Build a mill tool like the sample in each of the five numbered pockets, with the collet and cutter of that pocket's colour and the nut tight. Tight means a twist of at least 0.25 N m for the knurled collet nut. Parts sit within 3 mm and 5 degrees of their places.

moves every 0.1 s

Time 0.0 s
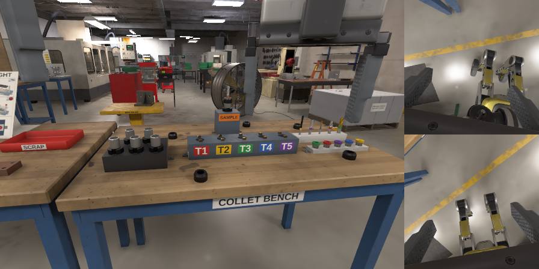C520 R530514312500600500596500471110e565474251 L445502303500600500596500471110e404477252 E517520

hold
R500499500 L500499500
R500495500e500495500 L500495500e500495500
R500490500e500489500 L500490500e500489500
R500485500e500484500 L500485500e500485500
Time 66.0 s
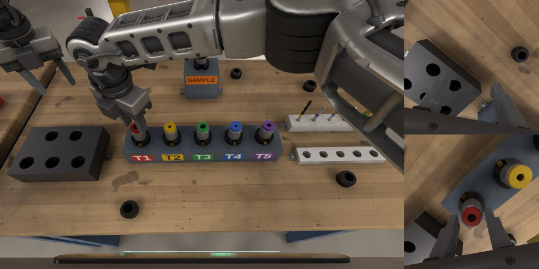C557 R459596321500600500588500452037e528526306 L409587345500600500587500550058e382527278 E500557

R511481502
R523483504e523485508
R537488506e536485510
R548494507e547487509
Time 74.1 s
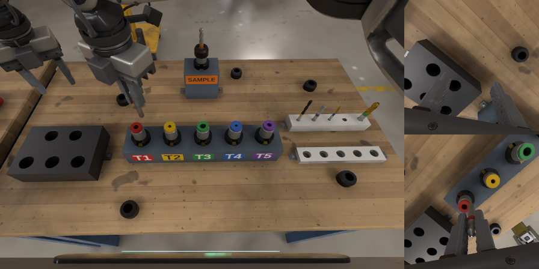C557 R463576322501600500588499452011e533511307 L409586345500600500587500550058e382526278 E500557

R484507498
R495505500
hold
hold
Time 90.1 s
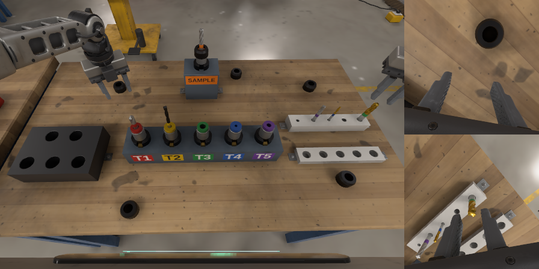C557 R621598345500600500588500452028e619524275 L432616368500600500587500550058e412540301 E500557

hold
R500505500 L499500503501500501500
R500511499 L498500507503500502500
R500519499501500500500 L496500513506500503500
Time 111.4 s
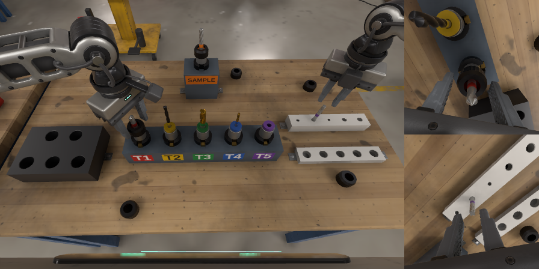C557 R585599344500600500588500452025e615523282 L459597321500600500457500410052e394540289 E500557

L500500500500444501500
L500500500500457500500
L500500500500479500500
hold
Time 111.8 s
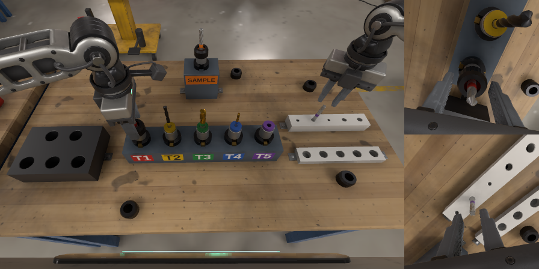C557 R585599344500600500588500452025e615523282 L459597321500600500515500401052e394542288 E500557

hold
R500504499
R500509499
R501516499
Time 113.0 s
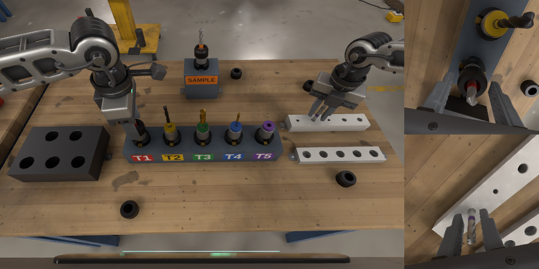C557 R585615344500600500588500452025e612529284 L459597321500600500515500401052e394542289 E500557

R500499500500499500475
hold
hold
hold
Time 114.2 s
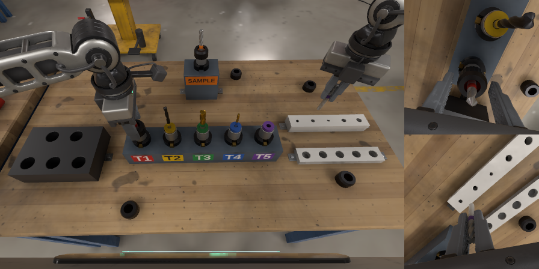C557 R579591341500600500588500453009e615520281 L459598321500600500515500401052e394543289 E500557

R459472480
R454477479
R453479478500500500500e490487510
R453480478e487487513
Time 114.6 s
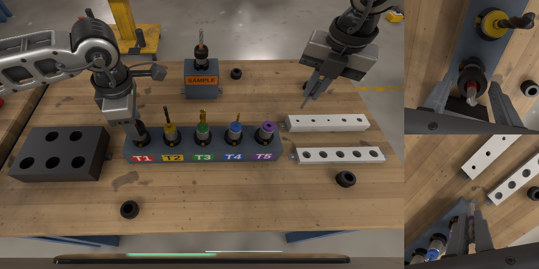C557 R559580331501600501588500453009e613514283 L459597321500600500515500401052e394542289 E500557

R454481478e484487515
R457486480
R464494483
R477503490
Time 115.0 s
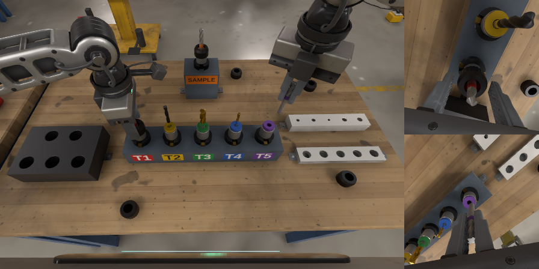C557 R542575323500600500588500453009e606510290 L459597321500600500515500401052e394542289 E500557

R490510495
R497508498
hold
hold
hold
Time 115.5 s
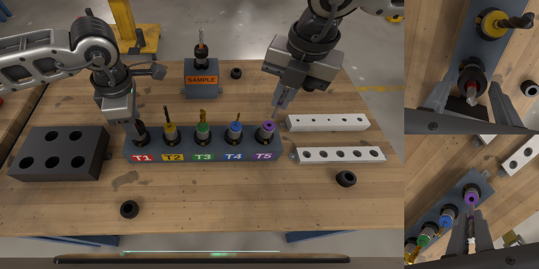C557 R541578323500600500588500453009e605511291 L459597321500600500515500401052e394542289 E500557

R500505501
R501511501
R501515501500501500500
R500516501
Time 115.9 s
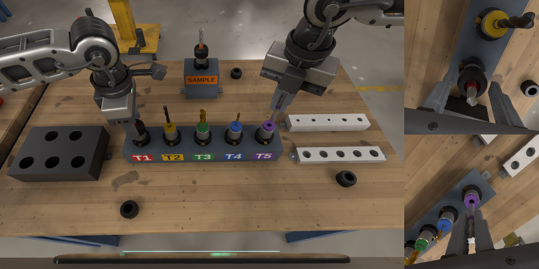C557 R541581323500600500588500452009e605513292 L459597321500600500515500401052e394542289 E500557

R500514500
R500512500
R500513500
R500517500
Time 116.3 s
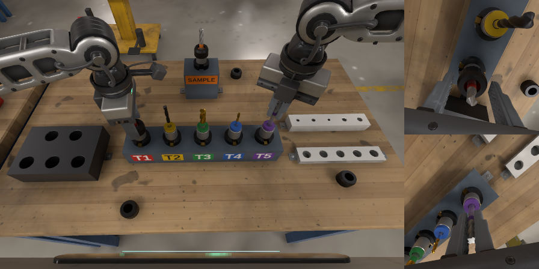C557 R541588323500600500588500452009e604516293 L459597321500600500515500401052e394542289 E500557

R500518500
R500517500
R500513500
R500509500e499501501
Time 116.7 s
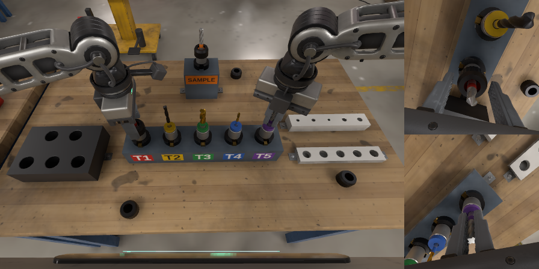C557 R541595323500600500588500452009e603519294 L459597321500600500515500401052e394542289 E500557

R500504500e498498501 Le500496501
hold
hold
hold
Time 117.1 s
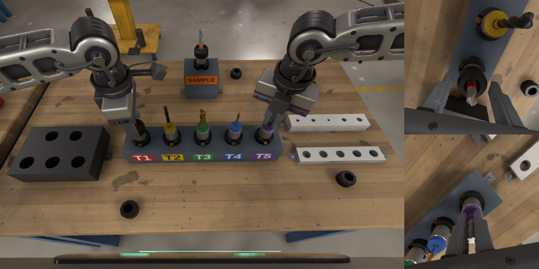C557 R541596323500600500588500452009e603518294 L459597321500600500515500401052e394541289 E500557

R500504500500500500512 L500500500500500500460
L500500500500500500460
L500500501500500500460
hold
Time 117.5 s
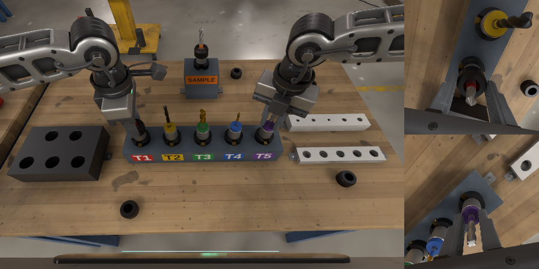C557 R541597323500600500588500452021e603519294 L459597321500600500515500401041e394541289 E500557

R501499501 L500500501500504500500
R504501505501500500500 L500500501500523500500
R509503511502500499506 L500501500500544500500
R518506521504500498500 L500501500500553500500
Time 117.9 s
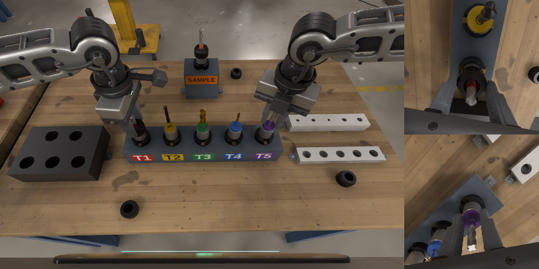C557 R543597325501600501588500452027e604519294 L459597321500600500481500402041e394541289 E500557

R528511531506500497505 L500500500499555500500
R535516537507500495500 L500500500499555500500
R535512540508499495505 L500501500500556500500
R536511541508499495500 L499501500500556500500
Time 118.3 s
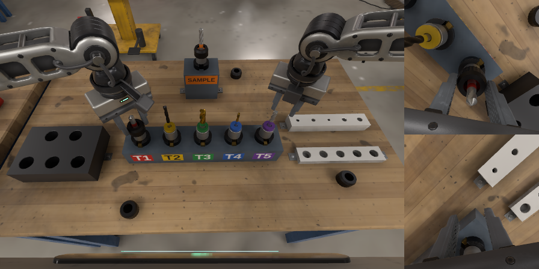C557 R556602340506599511588500453037e605521292 L459597321500600500415500448041e394539289 E500557

R536512541509500495505 L499500500500555500500e500492502
R536512541509500496500 L499500500500555501500
R535511541509500496505e495504504 L499500500500555501500
R535511541509499495500e493506506 L499500500500555500500e501497501
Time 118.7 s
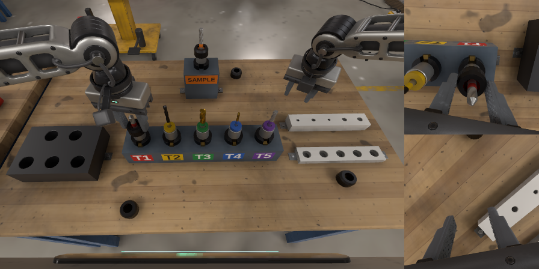C557 R572607358512596523588500452047e604524293 L459597321500600500404500528041e394536290 E500557

R535511541509499495505 L499500500500556500500
R536512541508500496500 L499500500500556501500
R535511541508500496504 L499501500500555501500
R531510538508499496500 L499500500500555500500e499492501
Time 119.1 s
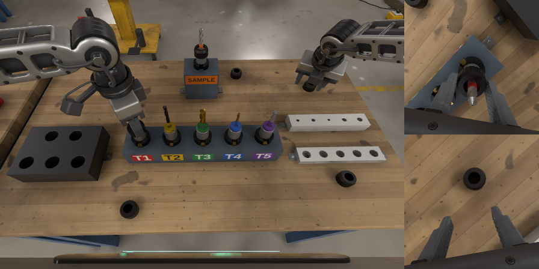C557 R588612376519592534588500453056e600530296 L459597321500600500456500590041e394536290 E500557

R527508534508499496500 L499500501501555500500
R520506525506500497500 L499501501500556500500
R512503515504500499500 L499501501500556500500
R504501508 L499501501501555500500
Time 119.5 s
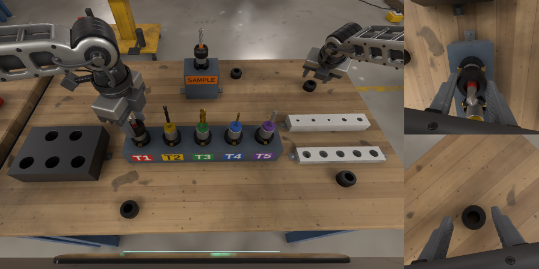C557 R597615387522588542589500454056e594536299 L459597321500600500537500593041e394533291 E500557

L499501501501555500500
L499501501501555500500
R500500500 L499501501501555500500
L499501501500556500500e500494501
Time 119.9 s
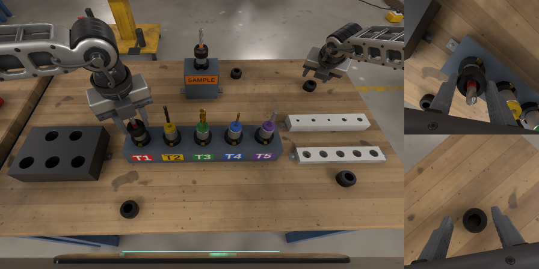C557 R597615387522588542589500454056e594536299 L459597321500600500594500535041e394532291 E500557

L499501501500556500500
L499501501500555500500
L499501501501555500500
L500501501501555500500
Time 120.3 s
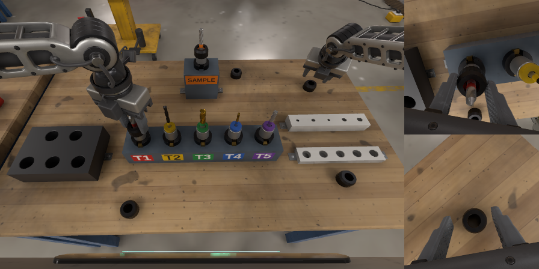C557 R597615387522588543589500454056e594536299 L459597321500600500589500454041e394530291 E500557

L500501501500552500500
L500500501500532500500
L500500501500511500500
L500500501500502500500
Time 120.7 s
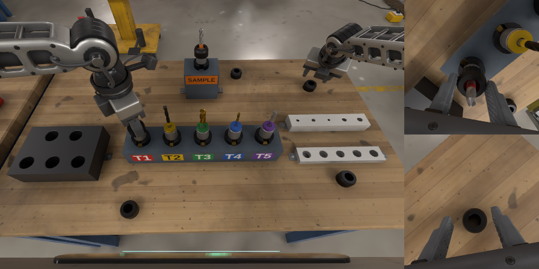C557 R597615387522588542589500454056e594536299 L459597321500600500557500418041e394530291 E500557

hold
R500501500
R500504500
R500509500
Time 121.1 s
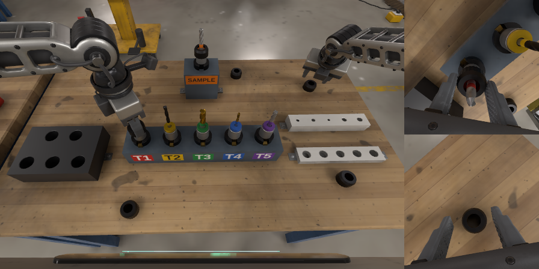C557 R597616387522588543589500454056e594536299 L459597321500600500556500417041e394530291 E500557

R500516501500500499500
R500521500
R499518500
R500511500
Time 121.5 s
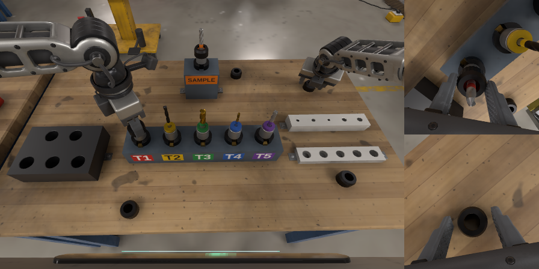C557 R597624387523588542589499454056e590542300 L459597321500600500556500417041e394530291 E500557

R500505500
R500502500
hold
R500500500500500500460 L500500501500500500511
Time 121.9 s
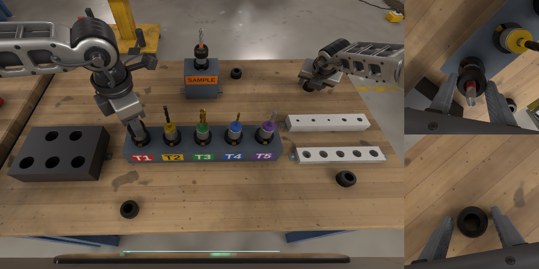C557 R597625387523588543589500454056e589543300 L459597321500600500556500417042e394530291 E500557

R500500500500500500460
R500500500500500500460
R500500500500500500490 L500500499
R500499500500500500490 L500500499500496500500
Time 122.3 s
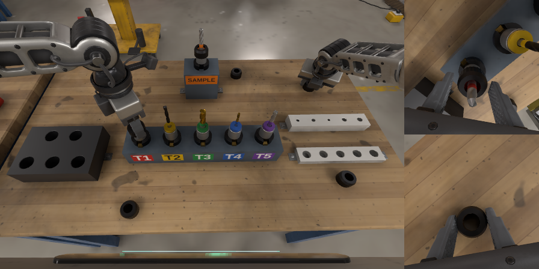C557 R597625387523588542589500454041e590542300 L459597321500600500557500418052e394530291 E500557

R500494500500500500490 L500501500500477500500
R499487500 L500501500500456500500e500500500
R494477495 L500500500500447500500
R488468489 L500499500500445500500
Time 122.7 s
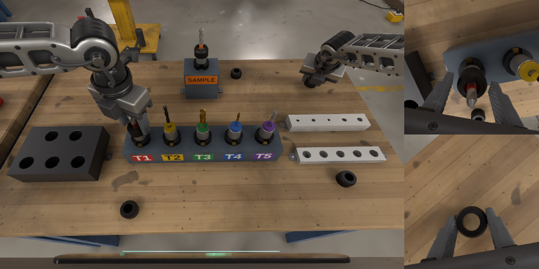C557 R596619386522588543589500454041e593538299 L459598321500600500591500459052e394530291 E500557

R479466482 L500500499500445500500
R471469476 L499500499500445500500
R466474472 L500500500500445500500
R464478470 L500500500500444500500e500500500
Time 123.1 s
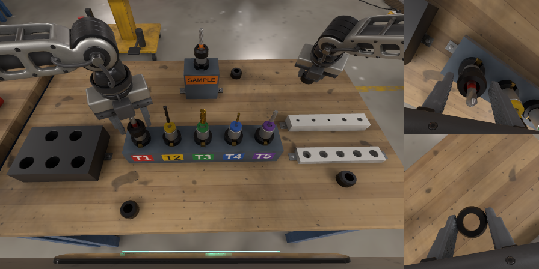C557 R583605375522587543589500454041e602526295 L459598321500600500587500549052e394532291 E500557

R463481469 L500500500500444500500
R462483469e502486498 L500500500500445500500
R462484469e498486501 L500501500500445500500
R461484468 L500500500500445500500
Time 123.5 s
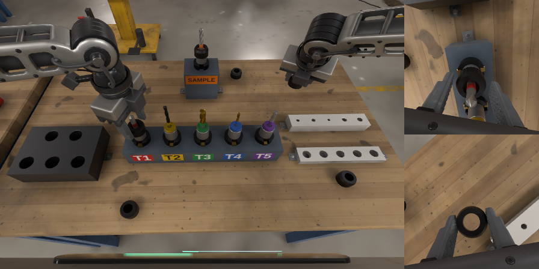C557 R567597362523587543589500454041e603520294 L459597321500600500522500597052e394533291 E500557

R461484468 L500500500500445500500
R461484468 L500500500500445500500
R462484469 L499500500500445500500
R462484469 L499500500500444501500
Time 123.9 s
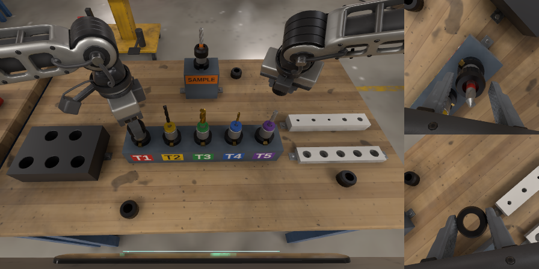C557 R550590348523588543589500454041e600516296 L459597321500600500443500582052e394535290 E500557

R461484468 L500500500500444501500e500501500
R461484468 L501500500500445500500
R462484469 L500500500500445500500
R463486469 L500500500500445500500
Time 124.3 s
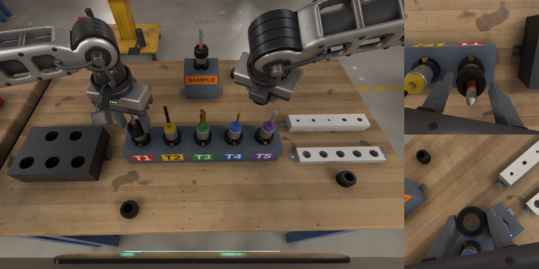C557 R533583334523588543589500454041e591513302 L459598321500600500401500513052e394537290 E500557

R465488471 L500500500500445500500
R469491475 L500500500500445500500
R478496483 L500500499500445500500e500503499
R488501490 L500500500500445500500
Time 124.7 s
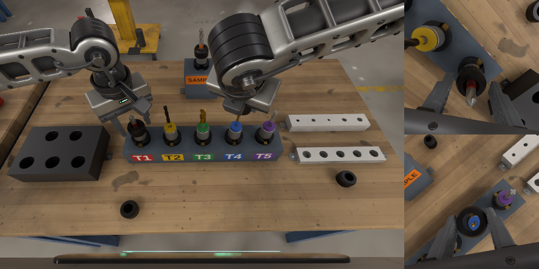C557 R522580324523588543589499454041e579511306 L459597321500600500424500435052e394539289 E500557

R495502495 L500500500500445501500
L500500500500444501500
L501500500500444500500
L500500500500449500500e501502500
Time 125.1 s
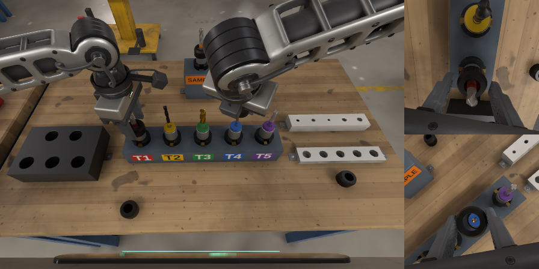C557 R521580324523588542589500454041e578511307 L459597321500600500497500400052e394542289 E500557

L500500500500468500500
hold
hold
L500500500500500500500
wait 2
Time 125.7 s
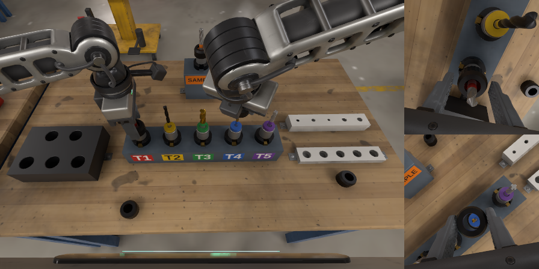C557 R521580324523588542589500454041e578512307 L459597321500600500516500401052e394542289 E500557

R500505500
R500513500
R499523500
R500528500
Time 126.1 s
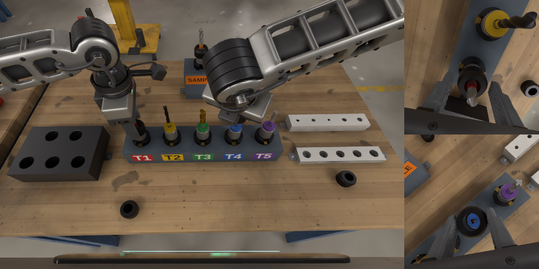C557 R521588324523588542589499454041e577515308 L459597321500600500515500401052e394542289 E500557

R500526500
R500520499
R500514499
R500511500
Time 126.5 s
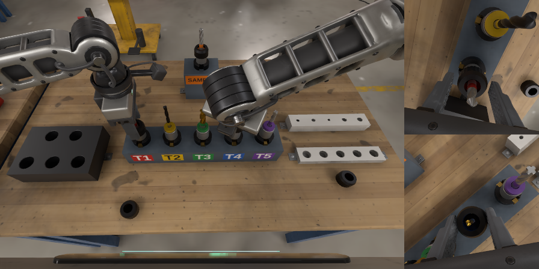C557 R521596324523588542589500454041e575520309 L459597321500600500515500401052e394542289 E500557

R500509500
R500508500
R500505500
R500503500500500501500
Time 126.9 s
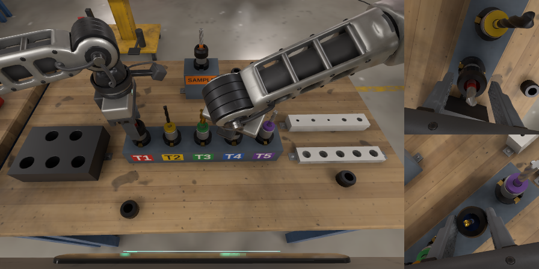C557 R521598324523587543589500454041e575522309 L459597321500600500515500401052e394542289 E500557

hold
hold
R500503501500500501512 L500500500500500500460
L500500500500500500460
L500500501500500500460
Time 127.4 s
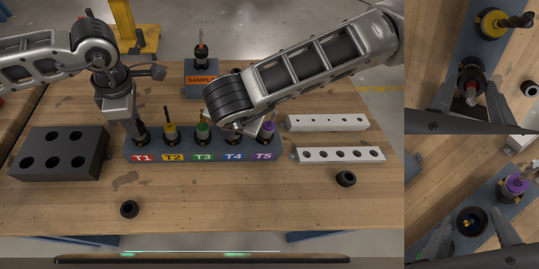C557 R521599324522587543589500454053e575523309 L459597321500600500515500401041e394542289 E500557

R500500500
R500496499 L500501501500513500500
R500491500 L500501500500535500500
R500484501 L500501500500550500500
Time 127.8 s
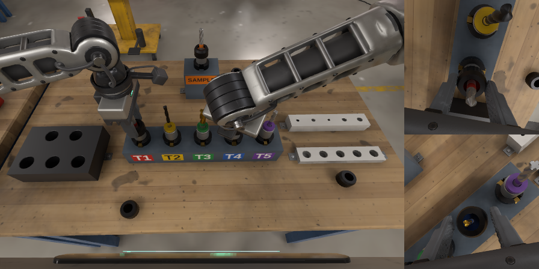C557 R521597324522588543589501454053e575522309 L459597321500600500491500400041e394541289 E500557

R500476501499500500500e503482498 L500501500500554500500
R500475499496500501500 L500501500500555500500
R499483499493500503500 L500501500500556500500
R499493499490500505500 L500501500500555500500
